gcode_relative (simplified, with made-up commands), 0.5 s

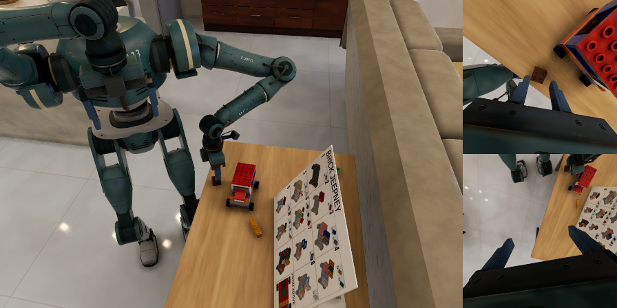R 416 15 505, 0 0 -100, 0 100 0, 110. L 238 237 61, 0 0 -100, 100 -2 0, 40. Base. Camera 1013 58 929, -68 21 -70, 32 95 -3

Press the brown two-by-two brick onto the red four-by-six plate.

T2 G91 G1 X-1.9 Y-1.0 Z-13.9 A-0.2 B0.0 C-8.0 S39.7
